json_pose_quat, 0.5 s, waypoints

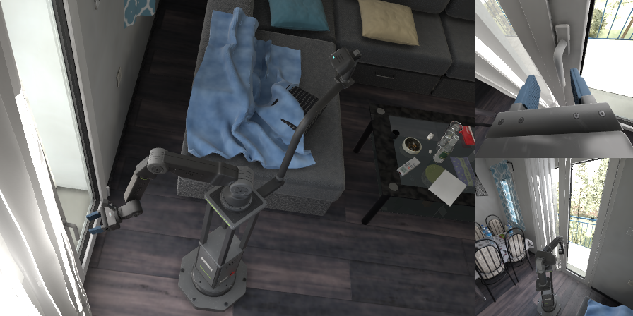R 311 487 757, 35 90 -26, 93 -36 0, 54. Camera -555 790 2531, 35 -46 -81, -64 -75 15
{"arm": {"position": [0.311, 0.487, 0.757], "rotation": [0.344, -0.655, -0.448, -0.501], "gripper": 0.054}}

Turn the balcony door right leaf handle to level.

{"arm": {"position": [0.329, 0.520, 0.699], "rotation": [0.424, -0.549, -0.378, -0.614]}}
